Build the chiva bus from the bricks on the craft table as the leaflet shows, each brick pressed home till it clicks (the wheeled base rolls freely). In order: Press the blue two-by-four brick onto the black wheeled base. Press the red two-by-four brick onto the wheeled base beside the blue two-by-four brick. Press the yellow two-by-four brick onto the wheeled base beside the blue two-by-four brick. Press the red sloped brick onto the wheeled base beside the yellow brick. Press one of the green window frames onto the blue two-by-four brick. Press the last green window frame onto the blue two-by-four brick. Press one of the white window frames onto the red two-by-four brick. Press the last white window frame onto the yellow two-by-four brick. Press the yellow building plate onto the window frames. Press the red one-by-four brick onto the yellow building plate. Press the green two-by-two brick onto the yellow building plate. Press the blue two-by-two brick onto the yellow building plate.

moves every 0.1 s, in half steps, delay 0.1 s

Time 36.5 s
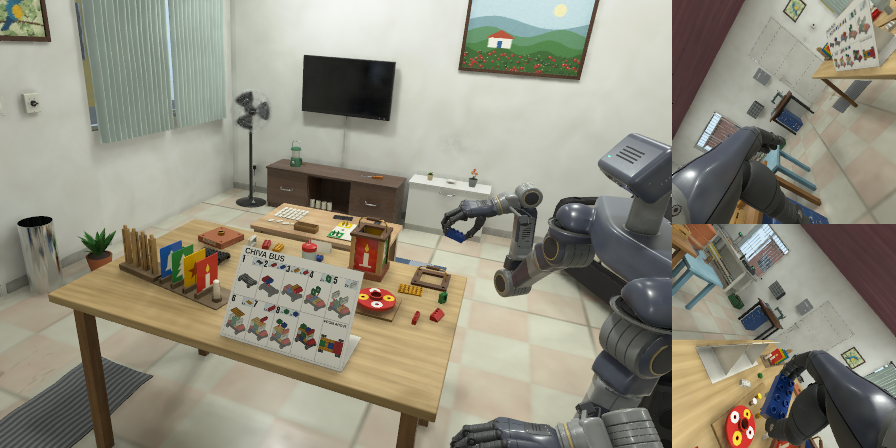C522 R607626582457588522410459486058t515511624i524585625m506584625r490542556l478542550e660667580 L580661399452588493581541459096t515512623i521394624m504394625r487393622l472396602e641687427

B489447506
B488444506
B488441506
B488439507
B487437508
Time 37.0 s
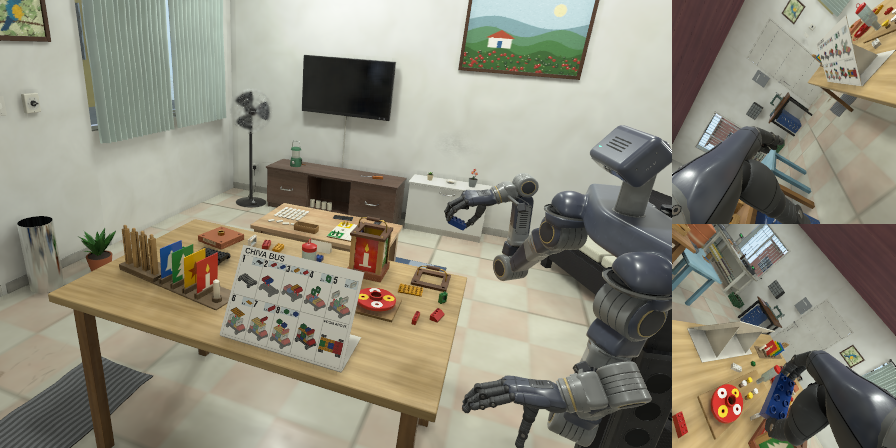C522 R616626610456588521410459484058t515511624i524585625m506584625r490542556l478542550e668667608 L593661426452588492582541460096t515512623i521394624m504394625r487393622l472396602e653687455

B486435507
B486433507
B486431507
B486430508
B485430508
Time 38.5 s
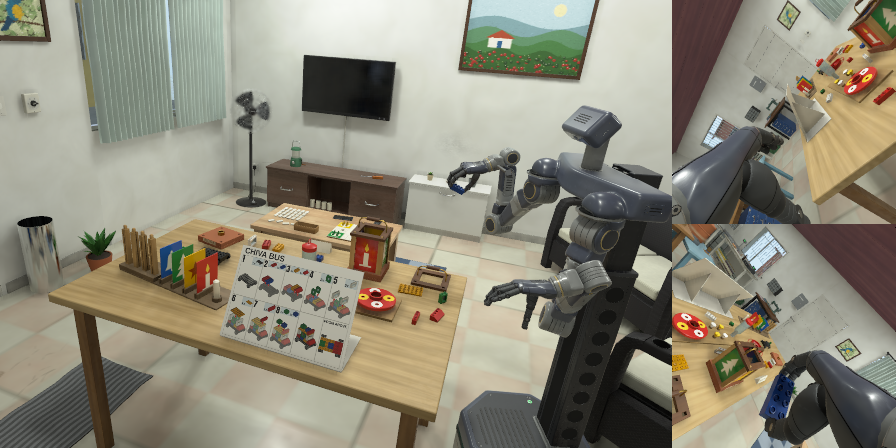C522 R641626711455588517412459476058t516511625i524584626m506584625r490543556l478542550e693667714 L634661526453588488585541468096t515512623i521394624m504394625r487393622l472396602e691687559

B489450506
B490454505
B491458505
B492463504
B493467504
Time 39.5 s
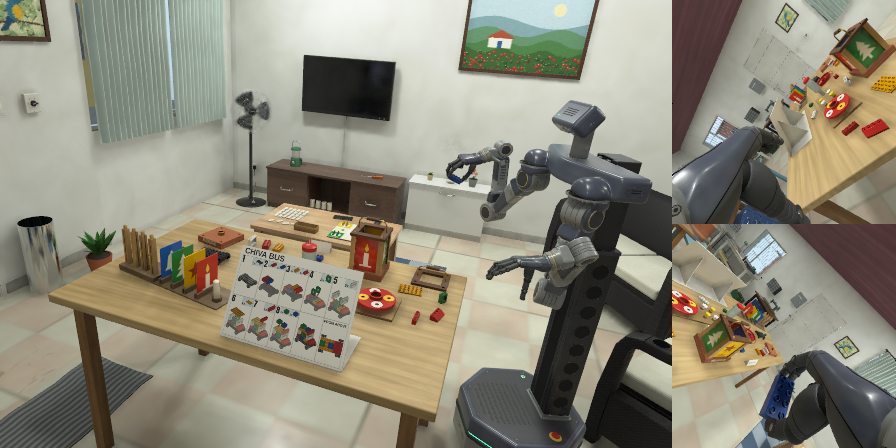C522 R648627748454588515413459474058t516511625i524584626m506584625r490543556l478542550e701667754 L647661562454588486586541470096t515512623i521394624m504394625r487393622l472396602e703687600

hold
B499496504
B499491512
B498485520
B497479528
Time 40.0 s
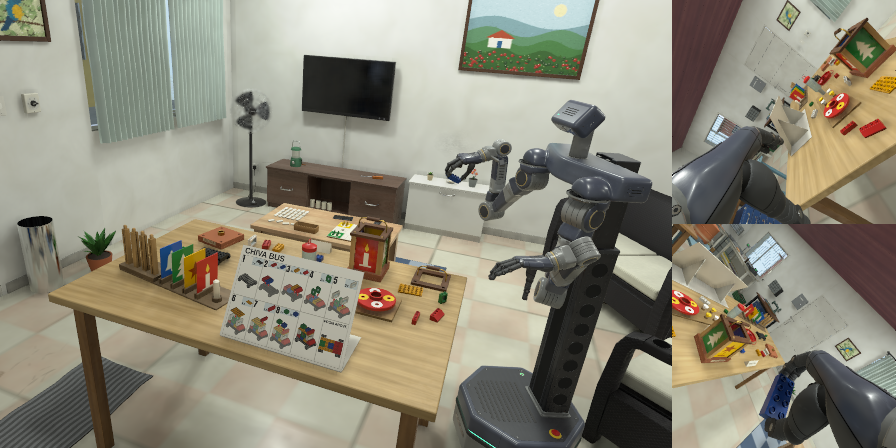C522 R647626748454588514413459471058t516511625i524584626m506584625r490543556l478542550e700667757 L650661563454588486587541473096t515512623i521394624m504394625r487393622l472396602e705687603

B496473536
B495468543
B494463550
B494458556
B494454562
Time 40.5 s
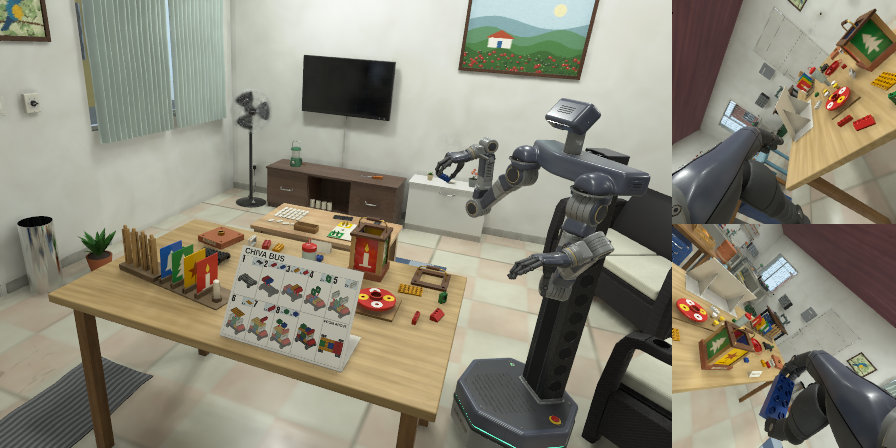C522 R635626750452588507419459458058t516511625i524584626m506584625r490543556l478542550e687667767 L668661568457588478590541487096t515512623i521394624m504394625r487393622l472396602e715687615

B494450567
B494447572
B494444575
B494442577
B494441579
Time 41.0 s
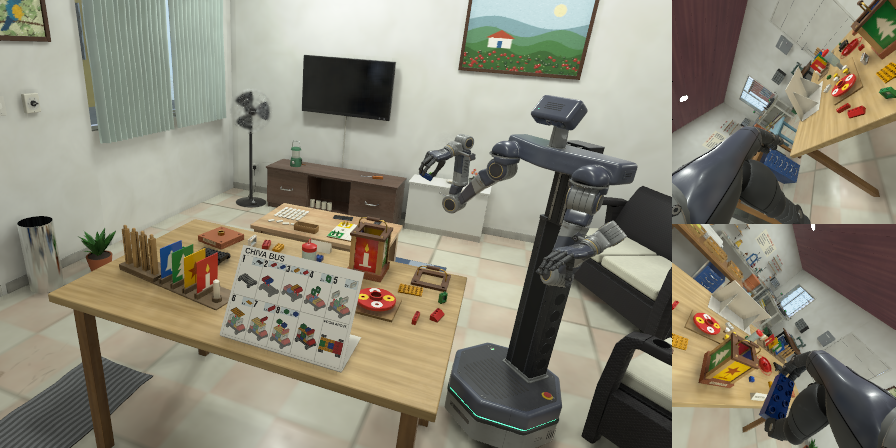C522 R614626749452588493433459438058t516511625i524584626m506584625r490543556l478542550e661667779 L695661582464588468590541512096t515512623i521394624m504394625r487393622l472396602e728687639

B493440581
B493440581
Rt501525496 B494441580
B494442578
B493443576
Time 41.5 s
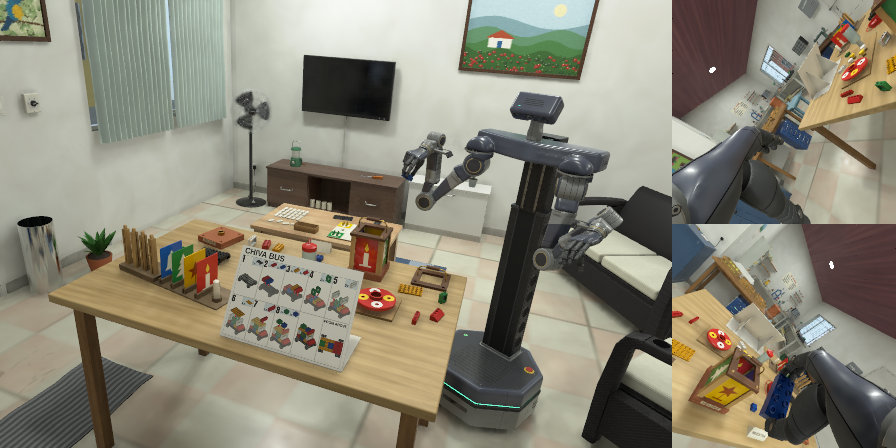C522 R592626741457588479456459420058t516511625i524584626m506584625r490543556l478542550e628667783 L721661607476587458582541539096t515512623i521394624m504394625r487393622l472396602e734687671

B493446573
B494449569
B495452564
B495456559
B495461553
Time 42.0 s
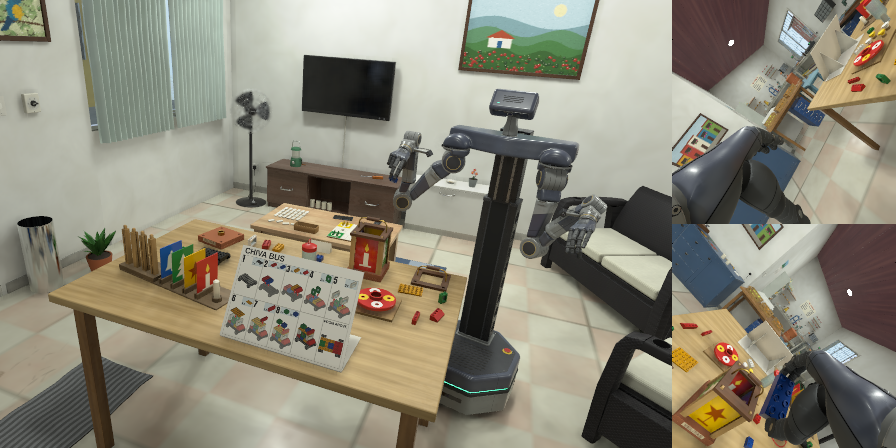C522 R576626729464588468478459411058t516511625i524584626m506584625r490543556l478542550e598667779 L735661634488588453569541559096t515512623i521394624m504394625r487393622l472396602e731687700

B495466546
B495471539
B496477532
B497483524
B498489516
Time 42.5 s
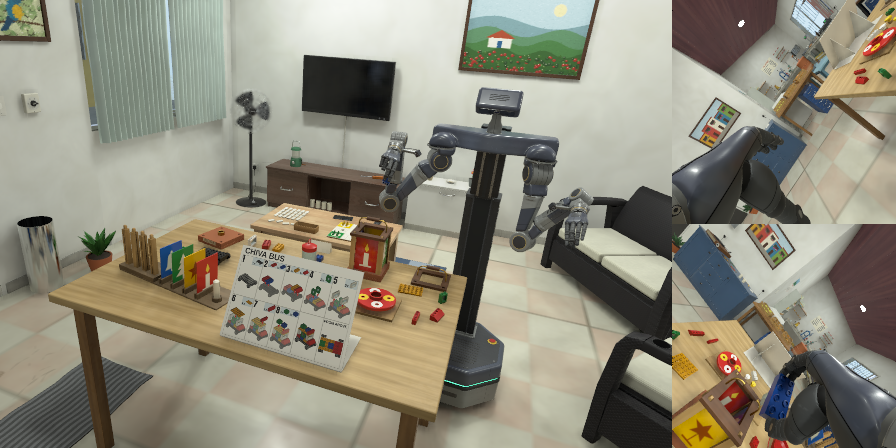C522 R568627720469588463492459409058t516511625i524584626m506584625r490543556l478542550e581667772 L740661651496588452559541569096t515512623i521394624m504394625r487393622l472396602e726687717

B499494507
B500496501
B501493499
B501486500
B502479501
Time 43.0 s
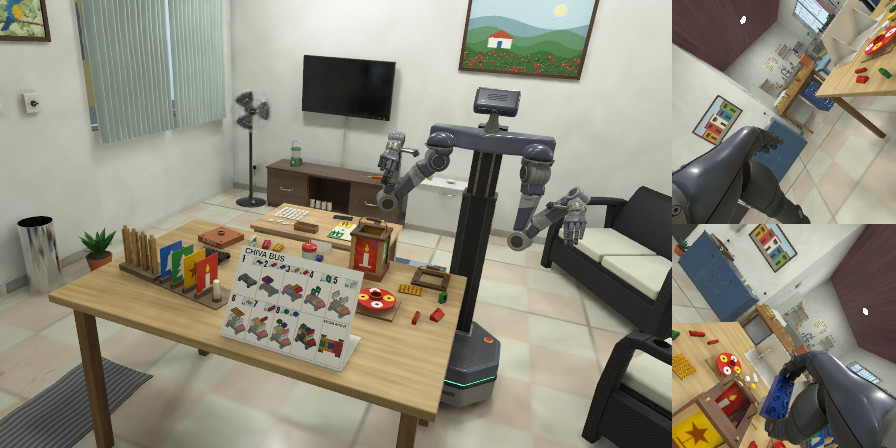C522 R566626719470588463494459409058t516511625i524584626m506584625r490543556l478542550e577667771 L740661653496588452558541571096t515512623i521394624m504394625r487393622l472396602e723687720

B503472500
B503466500
B503460500
B504455500
B505450500
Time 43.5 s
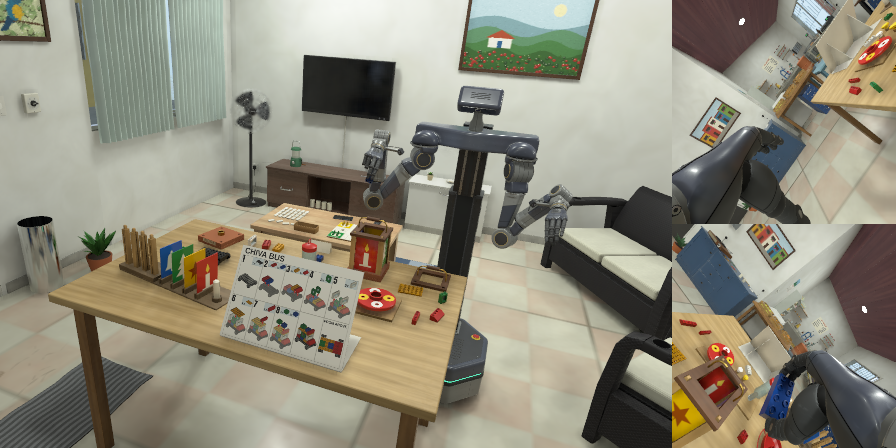C522 R548626724470588463494459409058t516511625i524584626m506584625r490543556l478542550e562667776 L722661658496588452558541571096t515512623i521394624m504394625r487393622l472396602e707687725

B505446500
B505442500
B505439500
B506436500
B506434500
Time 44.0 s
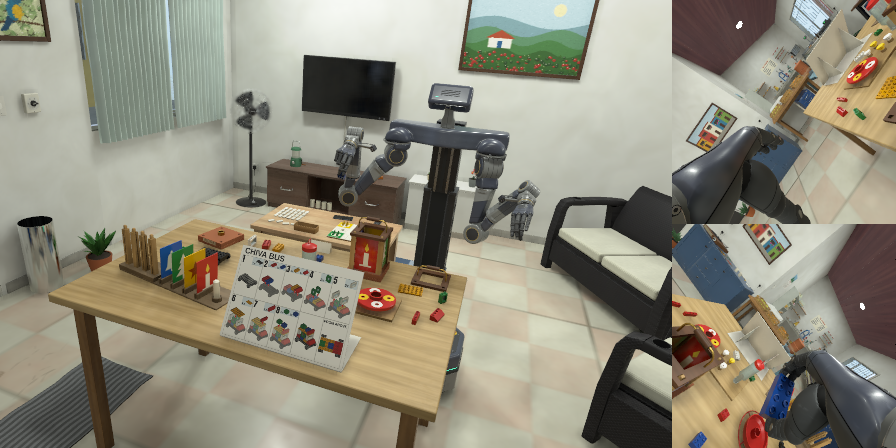C522 R518626733470588463494459409058t516511625i524584626m506584625r490543556l478542550e532667784 L691661667496588452558541571096t515512623i521394624m504394625r487393622l472396602e678687734

B506432500
B506432500
B506432500
B506433501
B506434501
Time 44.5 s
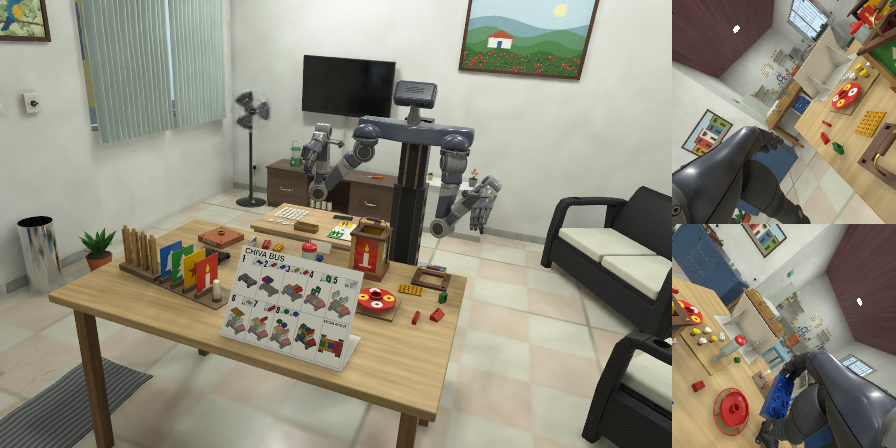C522 R481626744470588463494459409058t516511625i524584626m506584625r490543556l478542550e496667795 L654661678496588452558541571096t515512623i521394624m504394625r487393622l472396602e642687744

B506436500
B506439500
B505442500
B505446500
B504451500
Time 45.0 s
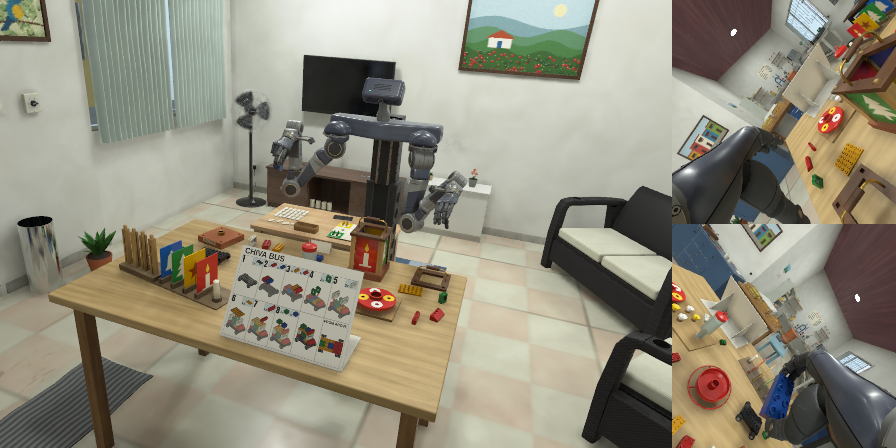C522 R448627754470588462494459409058t516511625i524584626m506584625r490543556l478542550e462667804 L621661688497588452558541571096t515512623i521394624m504394625r487393622l472396602e608687754

B504456500
B503461500
B503466500
B503473500
B502479500
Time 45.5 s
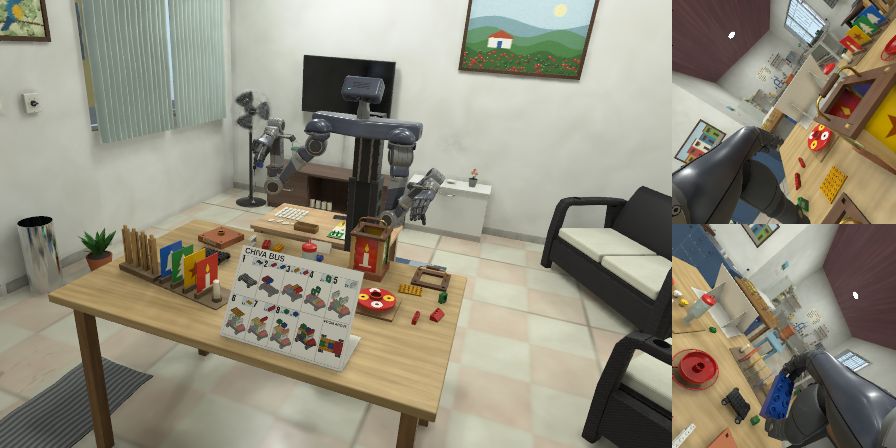C522 R426627760470588462494459409058t516511625i524584626m506584625r490543556l478542550e439667811 L600661694497588452558541571096t515512623i521394624m504394625r487393622l472396602e585687761

B501486500
B500493500
hold
hold
hold
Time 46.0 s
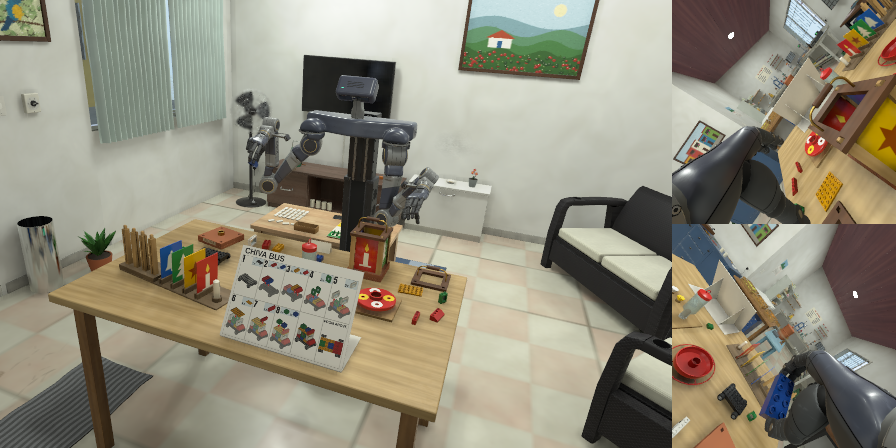C522 R422626761470588462495459409058t516511625i524584626m506584625r490543556l478542550e433666813 L595661696497588452558541571096t515512623i521394624m504394625r487393622l472396602e579687763

hold
hold
hold
hold
hold
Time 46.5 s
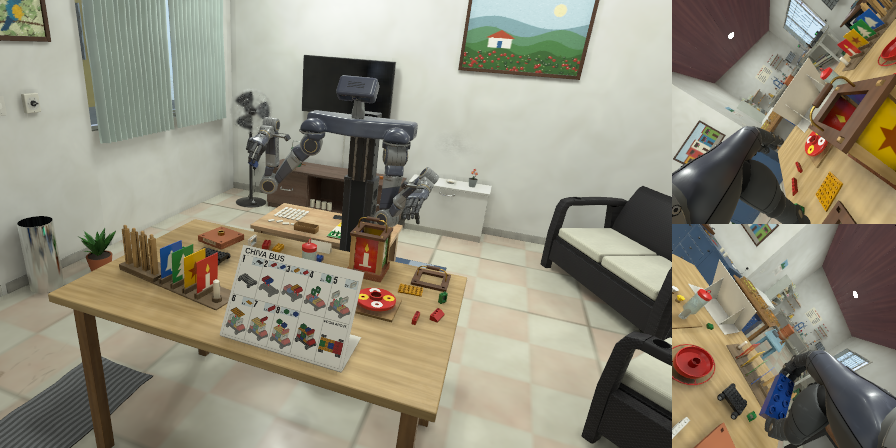C522 R422627761470588462494459409058t516511625i524584626m506584625r490543556l478542550e433667813 L595661696497588452558541571096t515512623i521394624m504394625r487393622l472396602e579687763

R490512483502502499500e507506512
R475528460505504495500e512510524
R465542443506504491500e515512514
R458550433506506491500e517516492
R455554428506506493500e518516478
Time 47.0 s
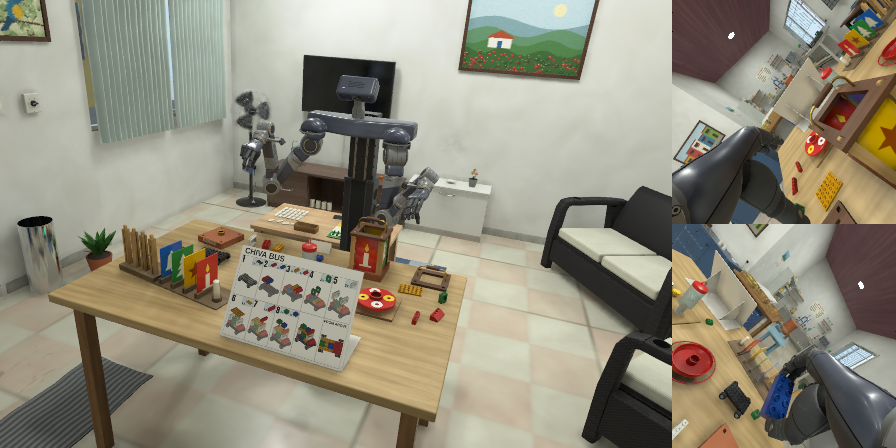C522 R416634752474591467490463407058t516511625i524584626m506584625r490543556l478542550e435668816 L595661696497588452558541571096t515512623i521394624m504394625r487393622l472396602e579687763

R455554426505506497500e517514475
R457554427502506499500
R457554429500506500500
R457554429500506500500e518514470
R455554428498506499500
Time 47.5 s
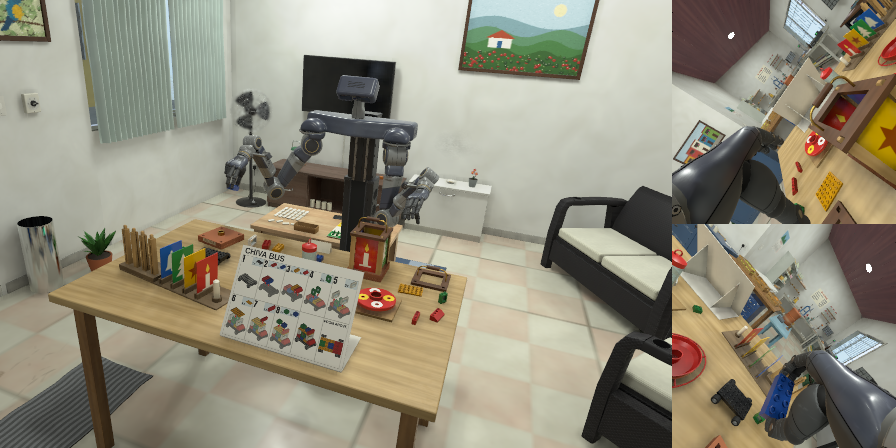C522 R403649732475593472483467407058t516511625i524584626m506584625r490543556l478542550e439672810 L595661696496588452558541571096t515512623i521394624m504394625r487393622l472396602e579687763

R455554428496506501500
R457556429496506501500
R457556429498506499500
R458558431501506496500t500525496i499488499m500488499
R462568438506508491500
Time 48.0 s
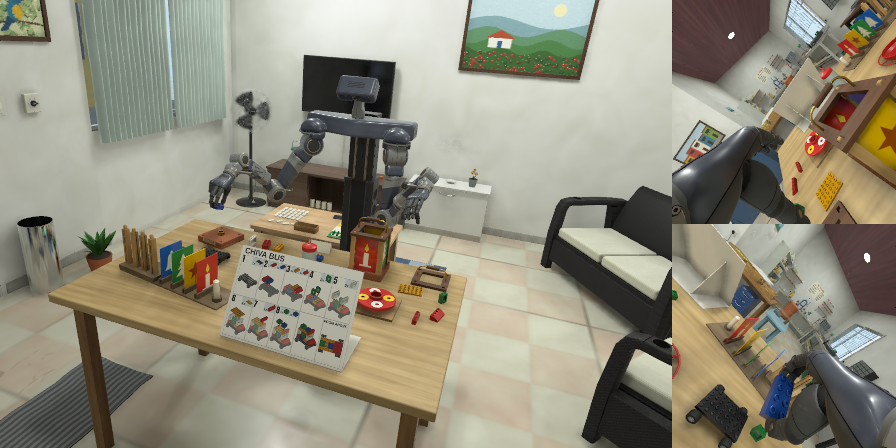C522 R390665712475593473478467408058t516511625i524584626m506584625r490543556l478542550e441672802 L595661696496588452558541571096t515512623i521394624m504394625r487393622l472396602e579687763

R466578448510508486500
R475586460515506483500
R484590473520506480500
R491588485522506479500e482476473
R495580495524506479500
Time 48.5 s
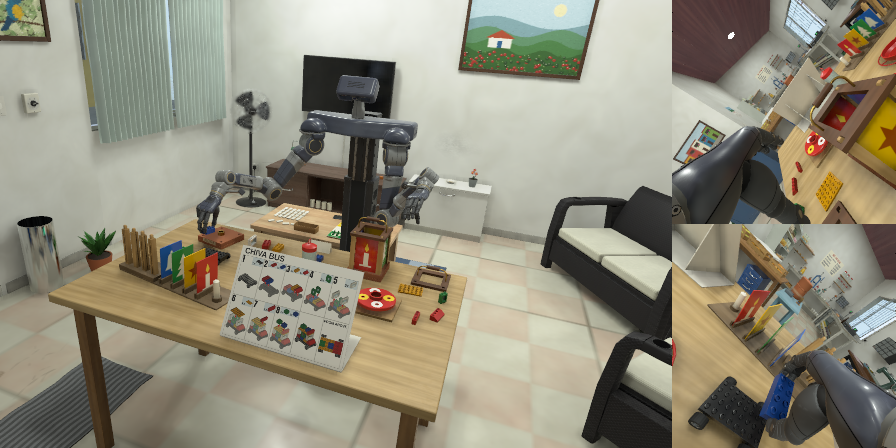C522 R383689701490599488468485406058t514511624i524584626m506584626r490543556l478542550e437668793 L595661696496588452558541571096t515512623i521394624m504394625r487393622l472396602e579687763

R499568498519504484500
R502554499511502490500
R502534501
R499516502t503525496m500487498
R501506502
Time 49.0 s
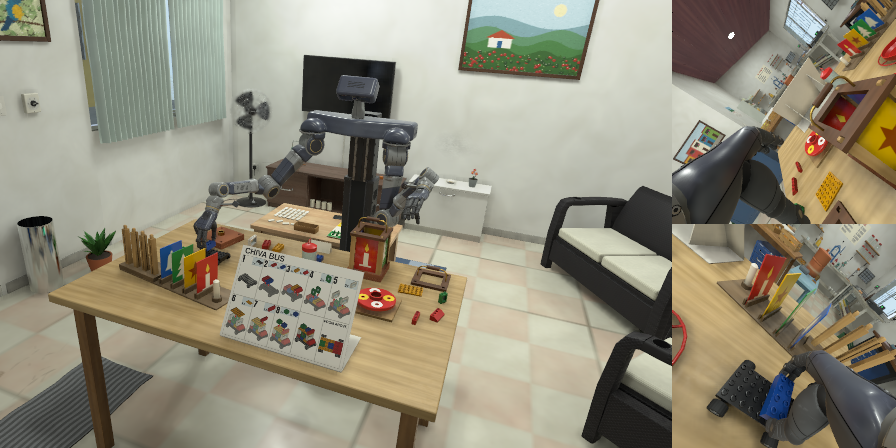C522 R383704701500600500465500406058t514511624i524584626m506584626r490543556l478542550e435664788 L595661696497588452558541571096t515512623i521394624m504394625r487393622l472396602e579687763

hold
hold
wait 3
R502496501
hold
hold
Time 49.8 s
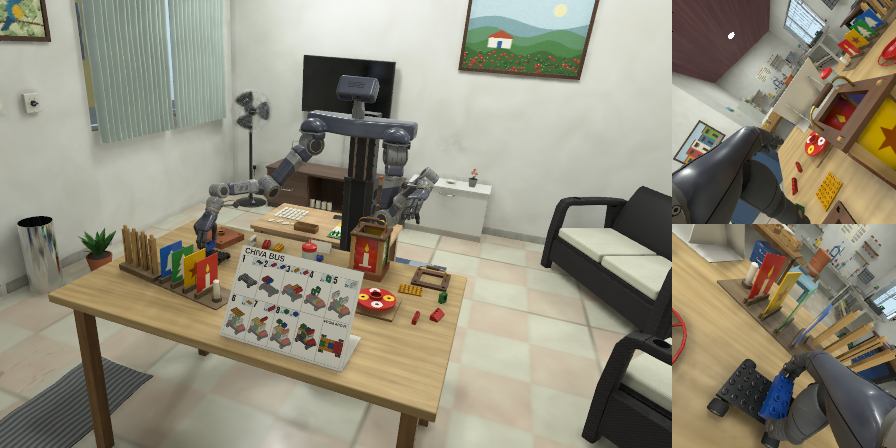C522 R383704701500600500465500406058t515511625i524584626m506584626r490543556l478542550e435664788 L595661696497588452558541571096t515512623i521394624m504394625r487393622l472396602e579687763

hold
R501506504500504500500
R503512505500506500500
R503512505
R501510502
hold
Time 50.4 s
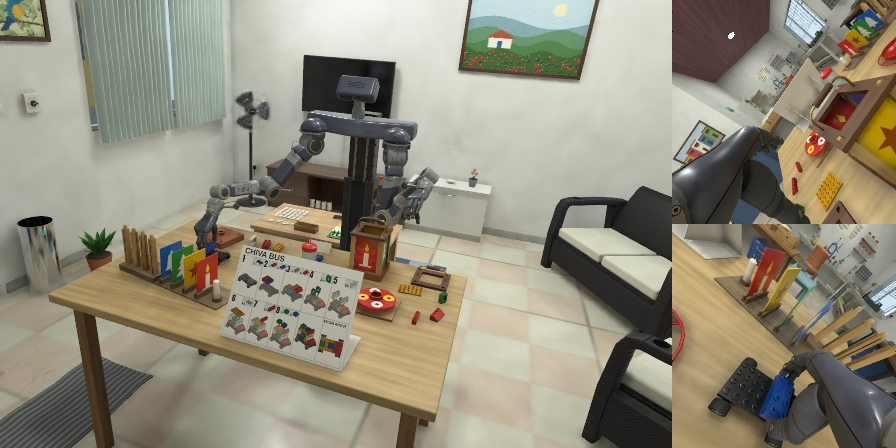C522 R383706701500600500463500407058t515511625i524584626m507584626r490543556l478542550e436665788 L595661696497588452558541571096t515512623i521394624m504394625r487393622l472396602e579687763

hold
hold
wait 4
R501500502
R501502502
R501504504
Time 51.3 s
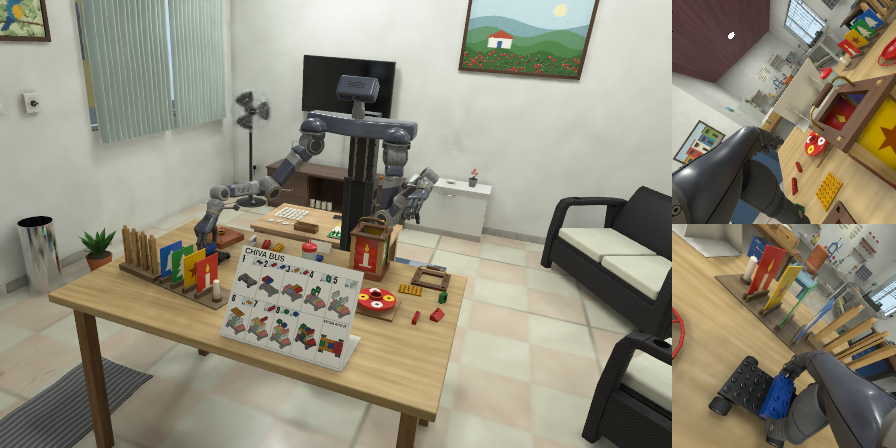C522 R383708701500600500463500407058t515511625i524584626m506584626r490543556l478542550e436665788 L595661696497588452558541571096t515512623i521394624m504394625r487393622l472396602e579687763

hold
R500500500
R501500498
R502500501
R503502505
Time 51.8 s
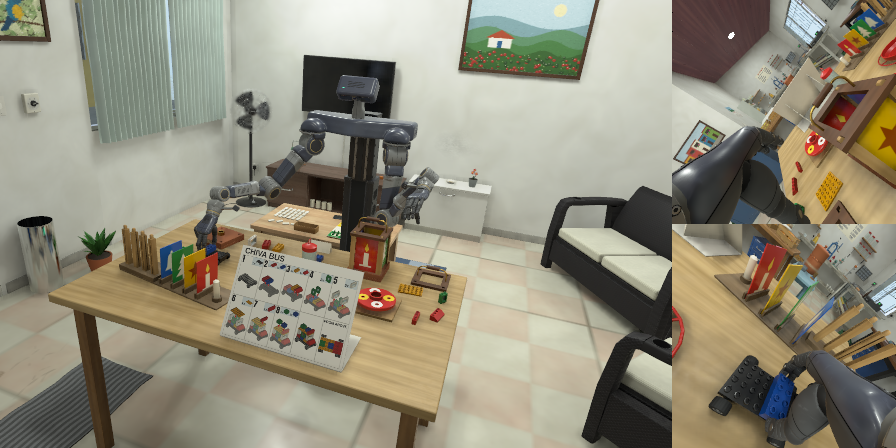C522 R383708701500600500463500407058t516511625i524584626m506584626r490543556l478542550e436665788 L595661696496588452558541571096t515512623i521394624m504394625r487393622l472396602e579687763

R501502502
R500502500t503525496i498488499m499487497
hold
R501502502
hold
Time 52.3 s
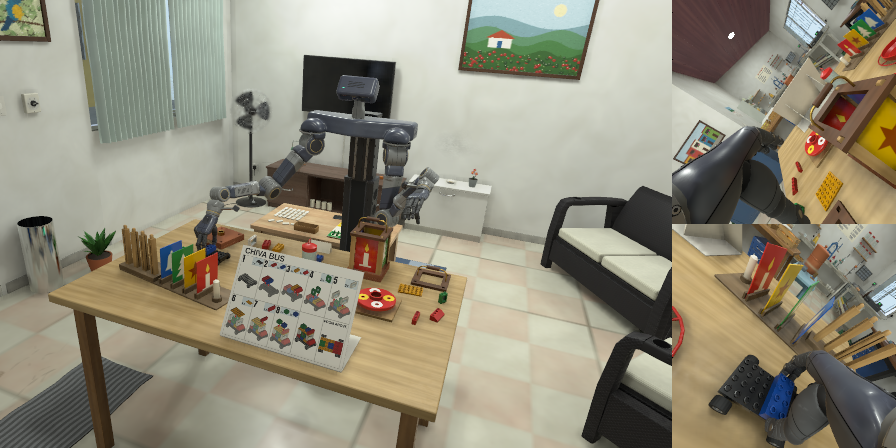C522 R383708701500600500463500407058t516511625i523584626m506584626r490543556l478542550e436665788 L595661696496588452558541571096t515512623i521394624m504394625r487393622l472396602e579687763

hold
R501506502t503536491i499482498m500482496l500500501
R501512502t504544487i499478497m500478495
R501514502t504546485i499477496m500477494
R501518502i498476496
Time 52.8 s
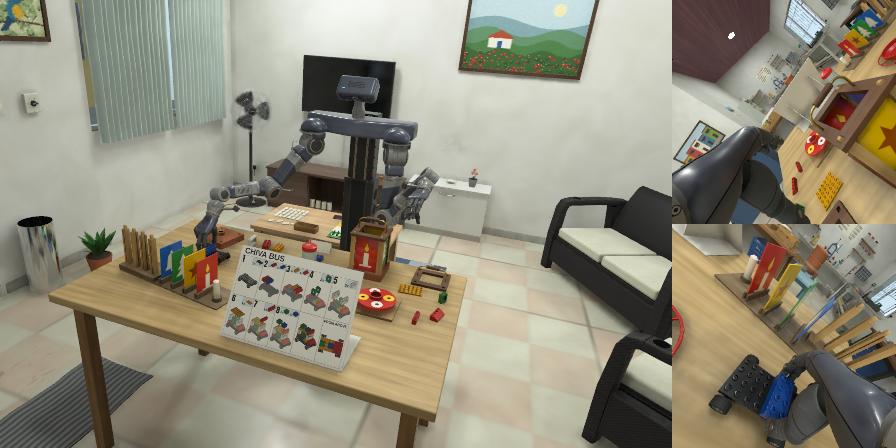C522 R383709701500600500463499407057t516512624i524584626m506584625r490543556l478542551e436665788 L596661696496588452558541571096t515512623i521394624m504394625r487393622l472396602e579686763

R502522501m499476494
R503526503502500499500
R503530503
R503534503
hold
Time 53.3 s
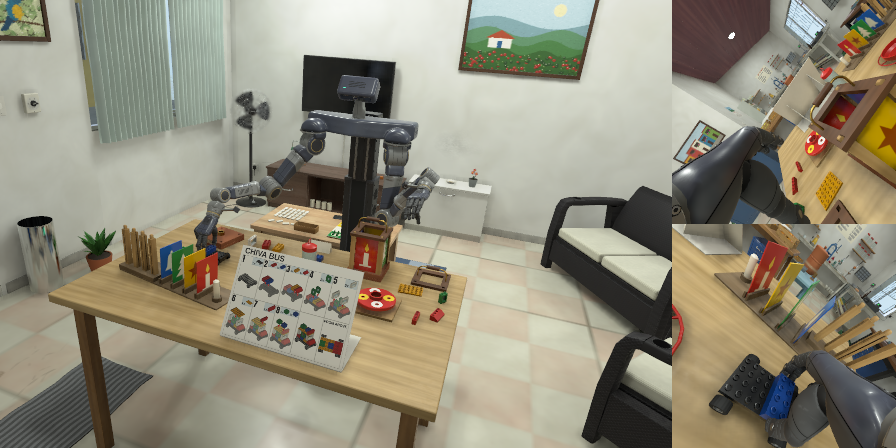C522 R383710701499600499463499407057t515511624i523583625m506583625r490543556l478542551e436665788 L596661696496588452558541571096t515512623i521394624m504394625r487393622l472396602e579686763

hold
R501528504
hold
hold
hold
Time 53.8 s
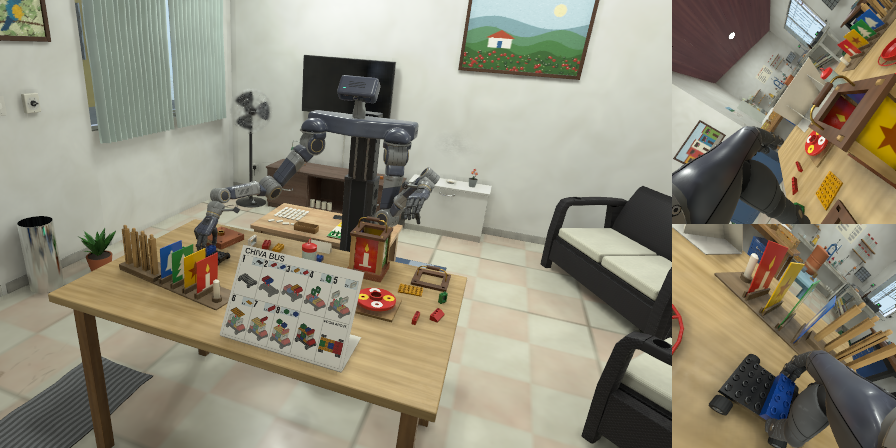C522 R383710701499600499463499407057t515511624i523583625m505583625r490543556l478542551e436665788 L596661696496588452558541571096t515512623i521394624m504394625r487393622l472396602e579687763

R503532505
R503536505
hold
hold
hold
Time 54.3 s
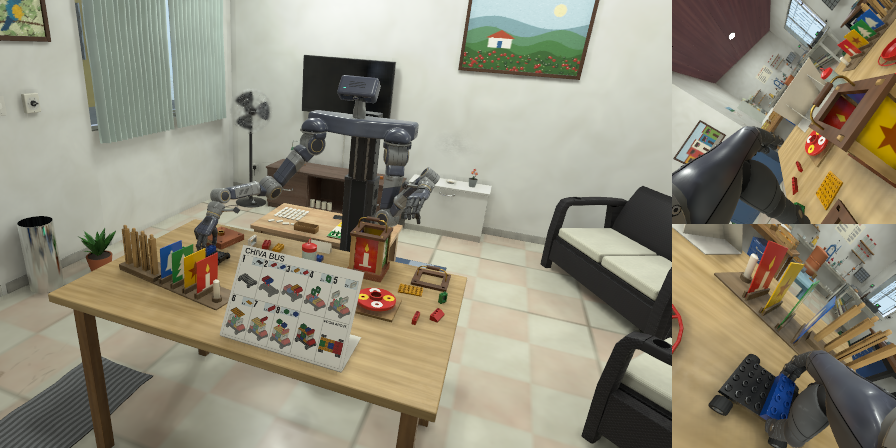C522 R383710701499600499463499407057t515510624i523583625m505582625r490543556l478542551e436665788 L596661696496587452558541571096t515512623i521394624m504394625r487393622l472396602e579686763

R503518505t502536492i499483498m500483496
R503504505t501513499i500494500m500494499
R501502504t500499500i500501500m500501500
Rt500498500i500502500m500502500
Rt500498500i500503500m500503500
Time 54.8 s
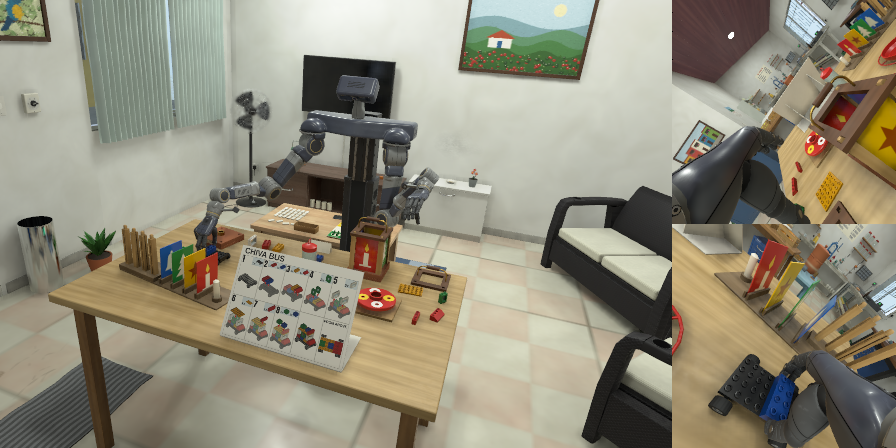C522 R383710701500600500463500407060t515508624i523584625m506584625r490543556l478542551e436665788 L595661695497588452558541571096t515512623i521394624m504394625r487393622l472396602e579687763

Rt500497500i500504500m500504500
R501496502t500489500i500512500m500512500r500498503l501498503
R501490502t500490500i500512500m500512500r500497504l500499503
R499474502t500494500i500506500m501507500r500498507l500499504
R500462500i500499500m501500500l500499502
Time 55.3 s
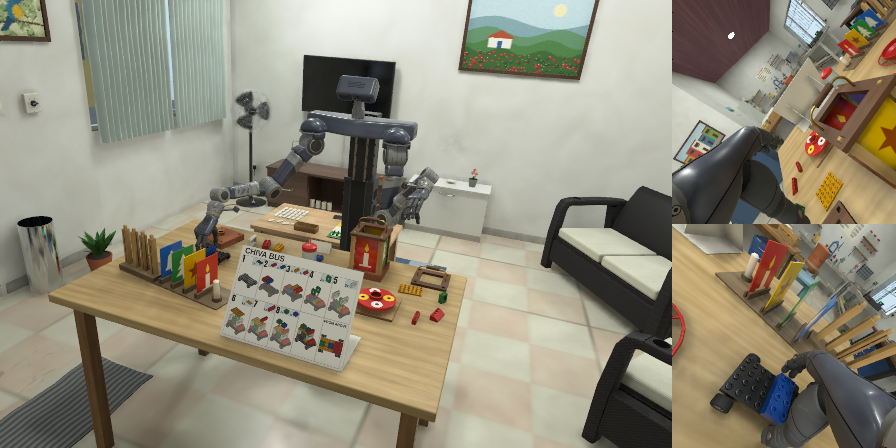C522 R383709702500600501463501407083t515498624i523597625m506596625r490541559l478541554e437666788 L595661696497588452558541571096t515512623i521394624m504394625r487393622l472396602e579687763

R502458501t500501500r500500503l501498504
R502460501m500498500r500500502
R501474502r500500502l501499503
Rr500500502
Rr500500502l500500501
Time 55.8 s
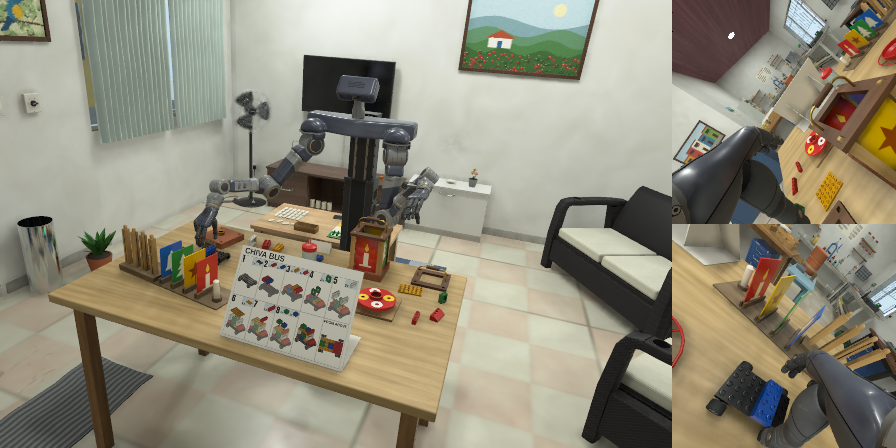C522 R383700702500600500463500407081t515499624i523595625m506595625r490540565l479539558e435664788 L595661696496588452558541571096t515512623i521394624m504394625r487393622l472396602e579687763

hold
R504496501t500498500i500503500m500503500
R509482506492498506500
R519470515484496512500
R539472533478494519500e541552558
R558482546475492522500
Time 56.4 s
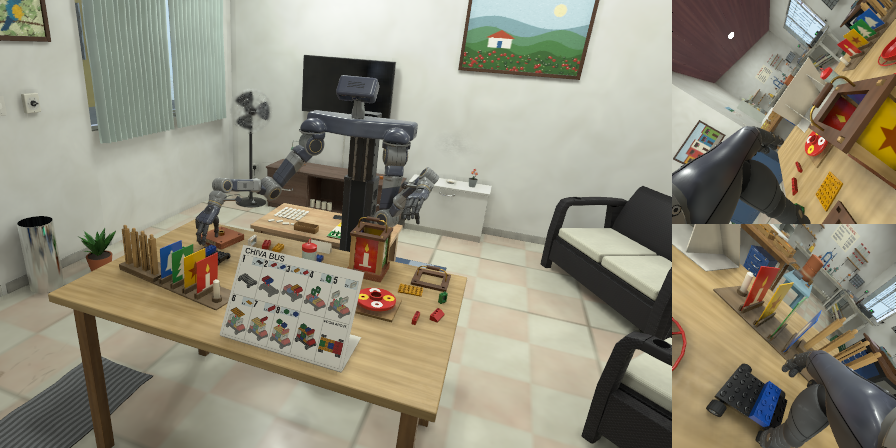C522 R385697703496600495464493407086t515497624i523598625m506597625r490540566l479539559e437667792 L595661696497588452558541571096t515512623i521394624m504394625r487393622l472396602e579687763

R571492552473490524500
R573496552473490524500
R575500555478492521500
R578502558483490518500
R581500561491490510500
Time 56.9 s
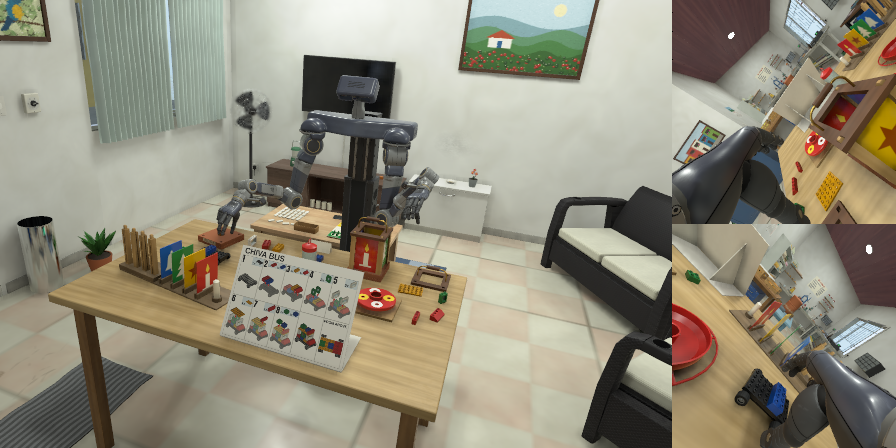C522 R402694715475592470476464410086t515497624i523598625m506597625r490540566l479539559e465685809 L595661696497588452558541571096t515512623i521394624m504394625r487393622l472396602e579687763

R585500564500490500500
R580500558513488491500
R571502552522488485500
R566506548528490480500
R564510546531490477500
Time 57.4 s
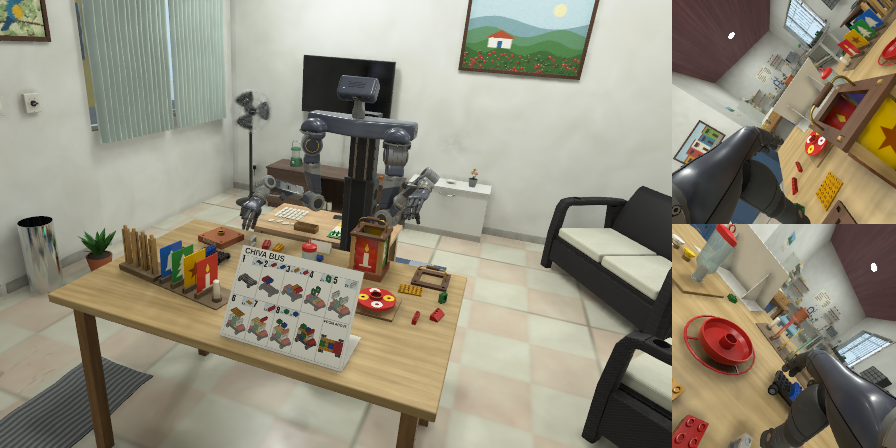C522 R424693731478593471485467407086t515497624i523598625m506597625r490540566l479539559e490687813 L596661696496588452558541571096t515512623i521394624m504394625r487393622l472396602e579687763

R559526542533490478500
R550542536532490480500
R533552523525492484500
R515552512518496488500
R505538505510498494500
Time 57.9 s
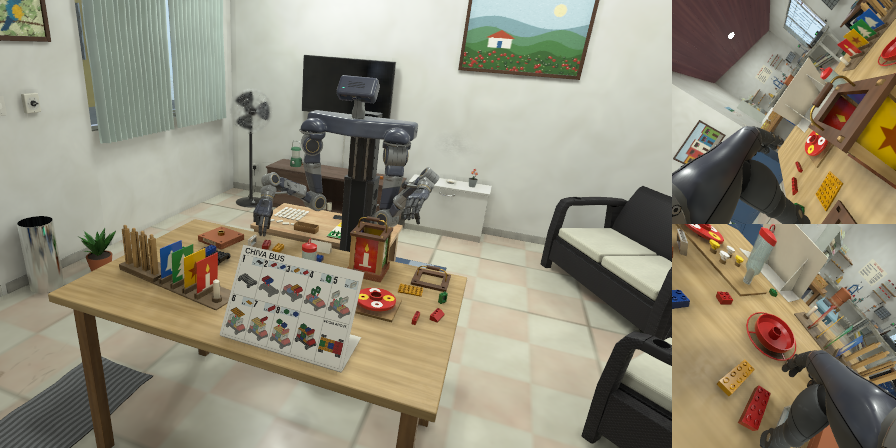C522 R439702741497600496490495401086t515497624i523598625m506597625r490540566l479539559e492687813 L596661696496588452558541571096t515512623i521394624m504394625r487393622l472396602e579687763

R499522502
hold
hold
hold
hold
hold
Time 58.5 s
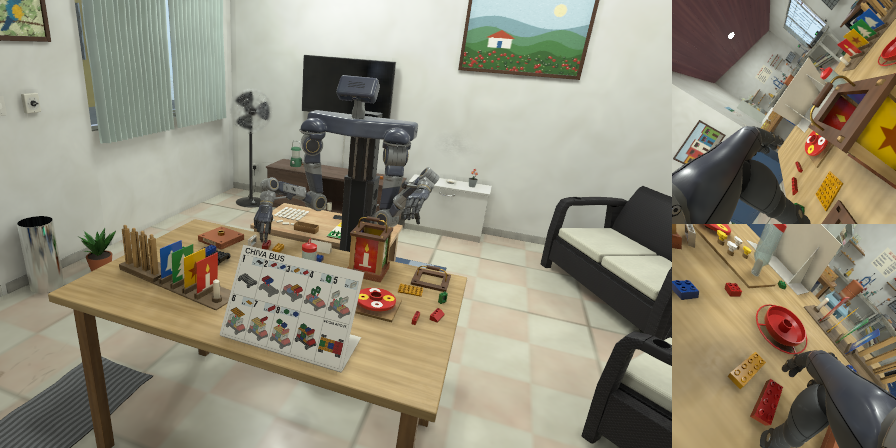C522 R439708742500600500490500400086t515497624i523598625m506597625r490540566l479539559e492687813 L596661696496588452558541571096t515512623i521394624m504394625r487393622l472396602e579687763

R499500502
hold
R499500502
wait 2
R502512501500498500500t500502500m500499500
R502526501i500497500m500498500
R502532501
R502530501
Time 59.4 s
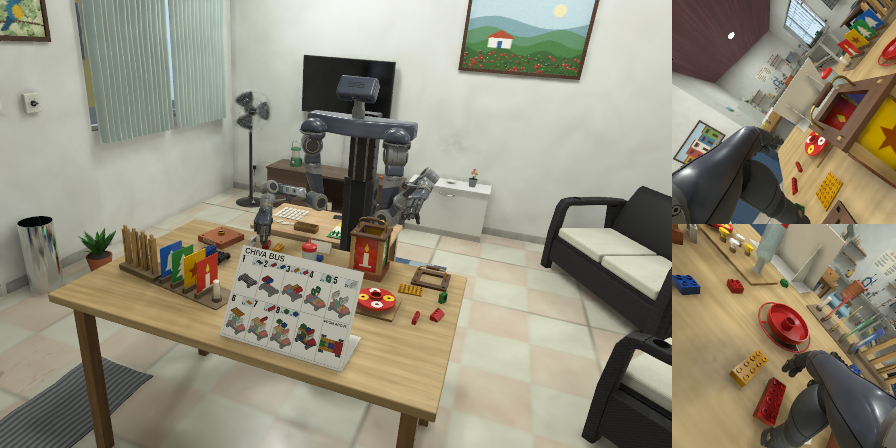C522 R439712742500600500491500400083t515498624i523596625m506596625r490540566l479539559e493687814 L596661696496588452558541571096t515512623i521394624m504394625r487393622l472396602e579687763

R501524502
R499520502
R499510502
R501502502
hold
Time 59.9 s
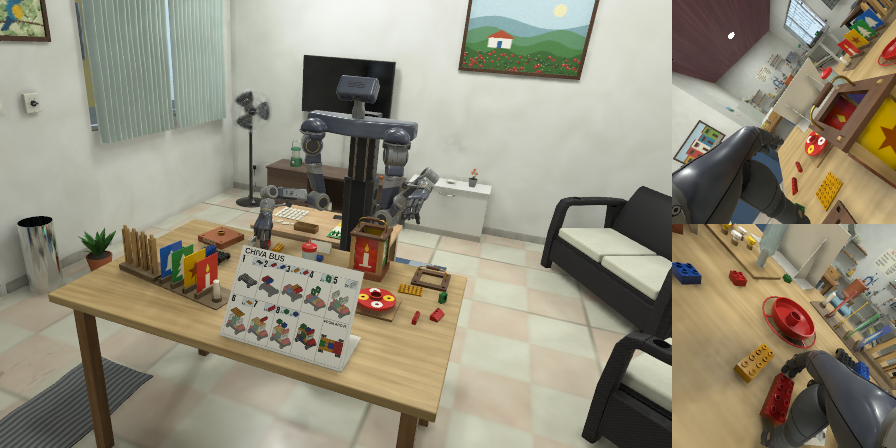C522 R439717742500600500491500400081t515499624i523595625m506596625r490540566l479539559e496686814 L596661696496588452558541571096t515512623i521394624m504394625r487393622l472396602e579687763

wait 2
Rt500507500i500495500m500495500
hold
Rt500507500i500495500m500495500
Rt500506500i501495500m500495500
Rt500506500i501495500m500495500
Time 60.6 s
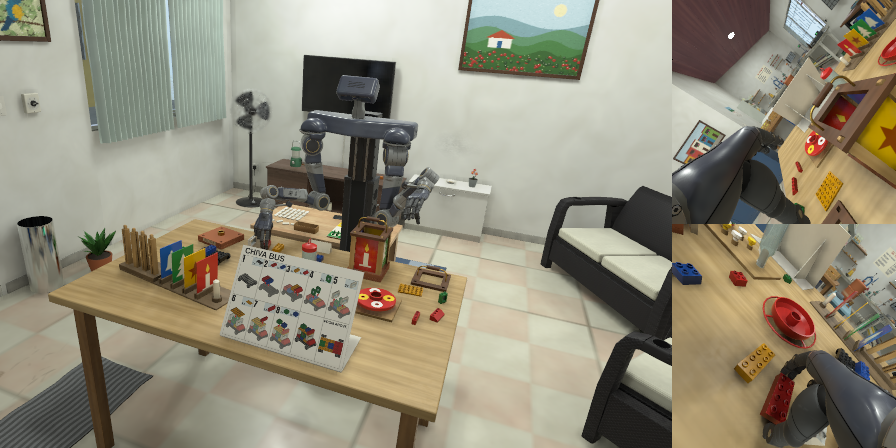C522 R440717742500600500491500400070t515505624i523590625m506591625r490540566l479539559e496686814 L596661696496588452558541571096t515512623i521394624m504394625r487393622l472396602e579687763

Rt500506500i500495500m500495500
Rt500505500i500495500m500495500
Rt499500500i499500500m500495500
Rt500505500i500498500m500498500
Rt501515499i499494500m500495499r500500497l500501498
Rt502525497i499489499m500491498l501500497
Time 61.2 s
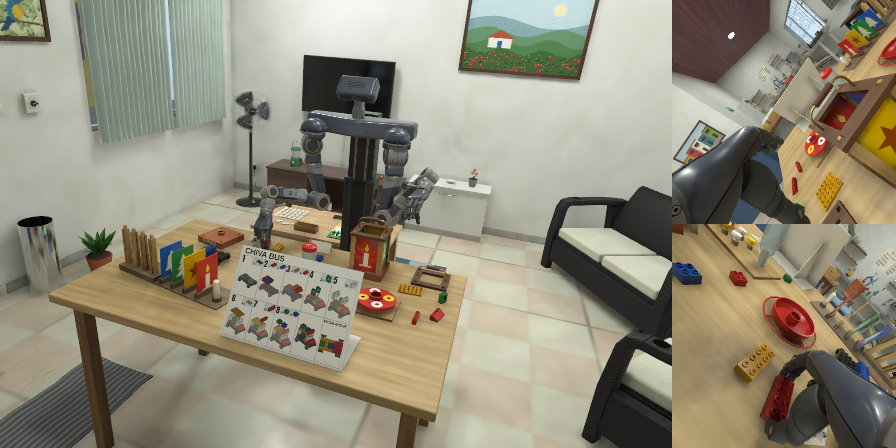C522 R440717742500600500491500400061t515509624i524585625m506585625r490540566l478539559e496686814 L596661696496588452558541571096t515512623i521394624m504394625r487393622l472396602e579687763

Rt501524497i499488499m500490498r500500497l501501497
R499494502t501524496i499487499m500488498r500500497l501501498
R499482502r500500497l501501498
R500466500r500500497l500500498
R500448500r500500497l500500498
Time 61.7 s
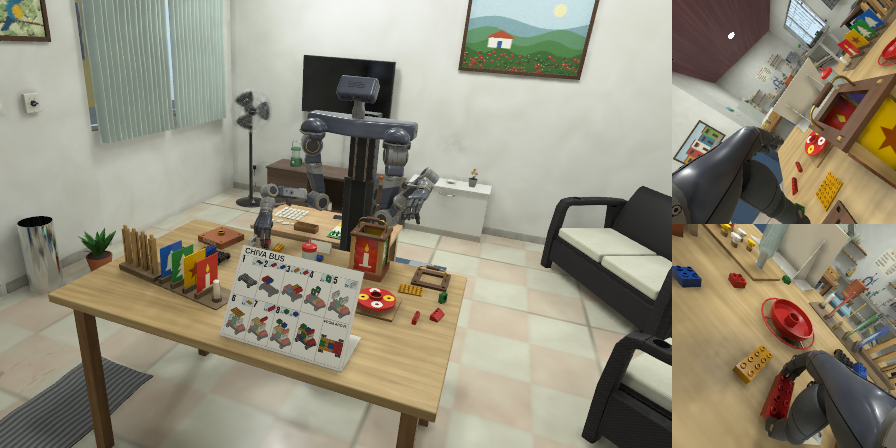C522 R439714742500600500491500400058t515512624i523585625m506585625r490540561l479540555e495686814 L596661696496588452558541571096t515512623i521394624m504394625r487393622l472396602e579687763

R499440502496500501500
R501442504488504505500r500501497l500501498
R494442500480506511500
R481436493473508516500
R463440482470508519500r499501499l500501499
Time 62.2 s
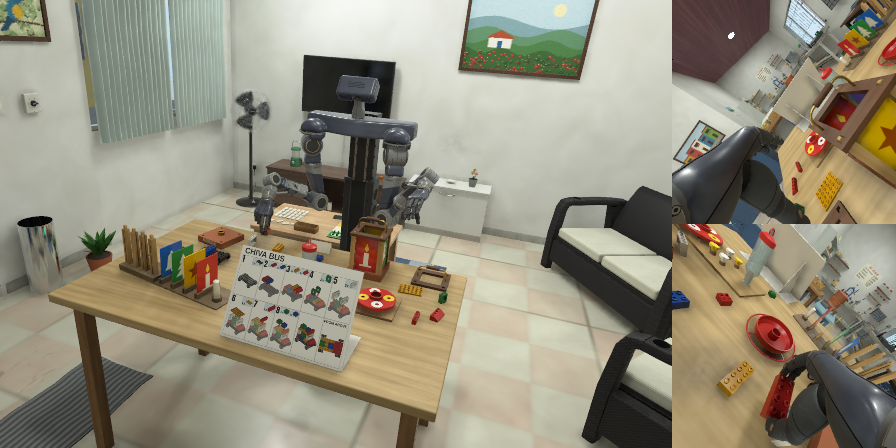C522 R438698741493599489489488401058t515512624i523585625m506585625r490541557l479541552e494686814 L596661696496588452558541571096t515512623i521394624m504394625r487393622l472396602e579687763

R447458474470508521500
R438478467470510521500
R434492466470510521500r500501499l500500499
R427498462477510517500
R415500453487510509500
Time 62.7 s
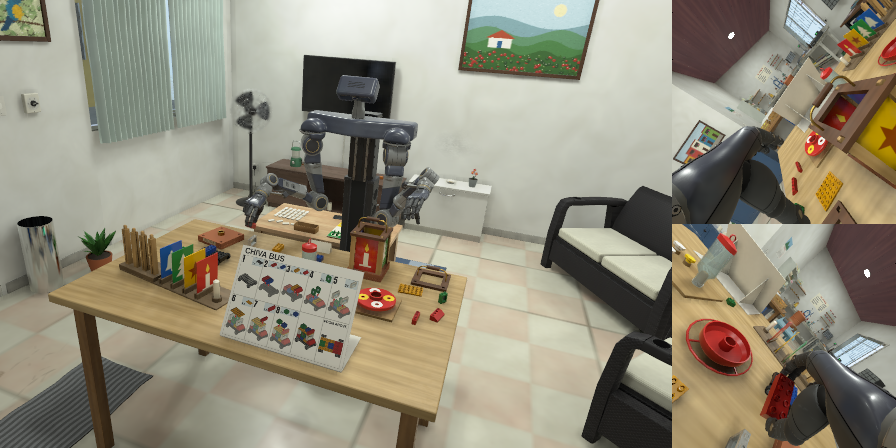C522 R421690731473590464485460410058t515512624i523585625m506585625r490542556l478542551e494686813 L595661696496588452558541571096t515512623i521394624m504394625r487393622l472396602e579687763

R410500447498510501500e394502495
R410500447503512497500e380492491
R414502450511510490500
R422500452519508482500
R425498455525510476500
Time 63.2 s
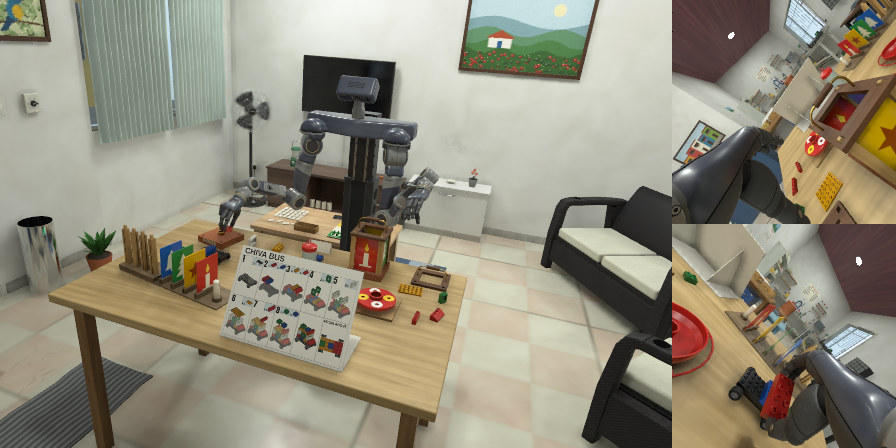C522 R397691717473591470476463410058t515512624i523585625m506585625r490543556l478542551e466685810 L595661696496588452558541571096t515512623i521394624m504394625r487393622l472396602e579687763

R427500456526510474500
R431506457525510476500
R434516460527508476500
R448528468522506479500
R470540482514506487500
